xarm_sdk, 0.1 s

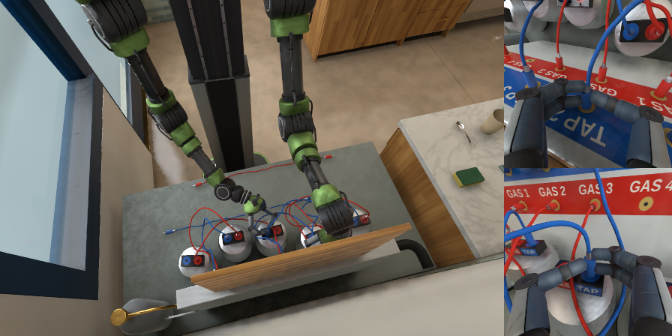R 533 104 208, 93 33 -16, 34 -94 5, 6, tips 0 -10 126, 12 12 131, -12 14 131. L 642 239 329, 18 -37 -91, -5 92 -38, 6, tips 0 11 126, 12 -11 130, -12 -13 130. Base. Camera 790 38 1250, -46 4 -89, 14 99 -3
right.set_servo_cartesian([532.6, 104.2, 207.6, 164.1, -80.3, 35.8])
right.set_gripper_position(41)
right.move_thumb(0.0, -9.9, 126.3)
right.move_index(11.5, 12.0, 130.8)
right.move_middle(-11.5, 14.5, 130.7)
left.set_servo_cartesian([642.2, 238.8, 328.6, -157.3, 8.6, -173.5])
left.set_gripper_position(42)
left.move_thumb(0.0, 11.2, 126.0)
left.move_index(11.5, -10.9, 130.0)
left.move_middle(-11.5, -13.3, 130.4)
base.move(0.0, 0.0, 0.0)

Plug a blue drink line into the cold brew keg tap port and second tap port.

right.set_servo_cartesian([532.8, 103.7, 204.9, 165.3, -80.1, 34.5])
right.set_gripper_position(0)
right.move_thumb(0.0, -0.9, 120.3)
right.move_index(11.5, 2.0, 124.8)
right.move_middle(-11.5, 3.5, 124.8)
left.set_servo_cartesian([644.6, 239.2, 328.8, -157.3, 8.7, -173.6])
left.set_gripper_position(0)
left.move_thumb(0.0, 1.2, 120.0)
left.move_index(11.5, -1.9, 124.0)
left.move_middle(-11.5, -3.3, 124.4)
base.move(0.0, -0.1, 0.0)
